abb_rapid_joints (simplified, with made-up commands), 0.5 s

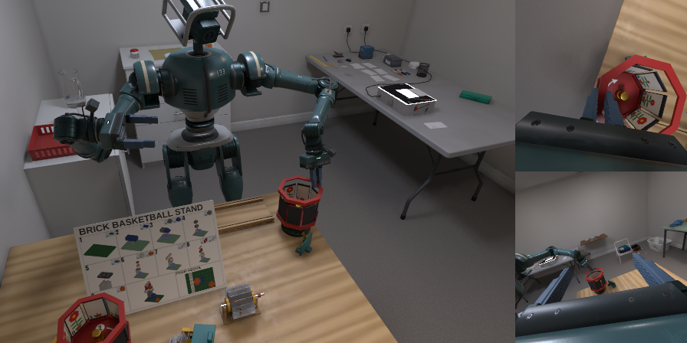R joints 58 38 -6 75 -63 88 -44, 542 -254 1313, 21 97 -7, 97 -22 -5, 110. L joints 66 68 -80 109 -118 67 52, 482 328 956, 35 1 -94, 9 -100 3, 13. Torso joints 474. Base. Camera 1436 -318 1789, -76 32 -57, 36 93 3
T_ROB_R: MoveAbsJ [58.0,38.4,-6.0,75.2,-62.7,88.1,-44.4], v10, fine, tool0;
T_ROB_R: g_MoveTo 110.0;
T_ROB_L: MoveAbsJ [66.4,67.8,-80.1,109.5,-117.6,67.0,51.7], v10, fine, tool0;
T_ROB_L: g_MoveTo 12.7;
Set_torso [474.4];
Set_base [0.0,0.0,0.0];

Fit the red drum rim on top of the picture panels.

T_ROB_L: MoveAbsJ [65.1,67.7,-80.6,109.2,-118.8,65.7,52.2], v30, fine, tool0;
T_ROB_L: g_MoveTo 0.0;
Set_base [0.0,0.1,0.0];
